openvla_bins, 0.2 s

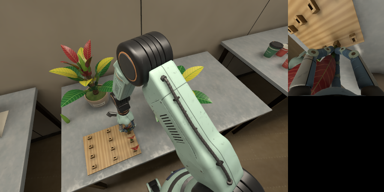R -96 194 792, 7 75 65, 62 -54 56, 5, tips 0 -14 146, 4 2 145, -10 8 146. Base. Head -20 53. Camera 811, 0 -60 -80

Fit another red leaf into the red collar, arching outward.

129 116 113 128 128 128 0 128 128 128 128 128 128 128 128 128 128 128 128 128 128
